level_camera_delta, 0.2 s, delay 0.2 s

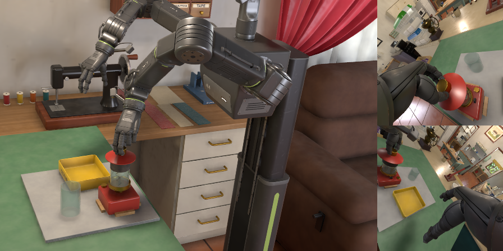R -242 649 1613, 0 100 0, -59 0 -80, 81, tips 13 -11 103, 20 89 104, 5 90 105, -8 34 56, -18 33 50. L -118 728 1348, 0 100 0, 21 0 98, 24, tips 12 -21 104, 20 -59 105, 5 -57 105, -8 -36 47, -18 -35 43. Base. Camera 1793, 5 42 90, 99 -11 0

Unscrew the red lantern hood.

R499500499t500500500i500500500r500500499l500500500 L499499501500421499485t504483495i498507498m500508497r500500500l501501500 B500500500
